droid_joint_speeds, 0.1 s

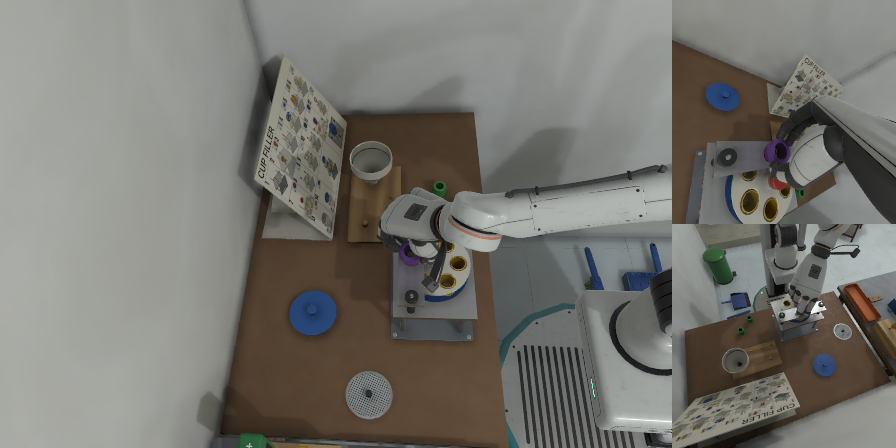R joints 0 -3 112 -51 58 33, 577 -96 227, -11 -14 -98, 83 -56 -1, 43, tips 22 34 176, 33 99 178, 9 98 178, -14 60 80, -31 59 72. Torso joints 376. Base. Camera 596 445 1173, 13 -53 -84, -99 -8 -10

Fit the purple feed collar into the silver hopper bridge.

[-0.01, -0.01, 0.04, -0.01, -0.03, 0.04, 0.79, 0.000, 0.000, 0.000, 0.000, 0.000, 0.000, 0.000, 0.000, 0.000, 0.000, 0.000, 0.000, 0.000, 0.000, 0.000, 0.000, 0.000, 0.000, 0.00]
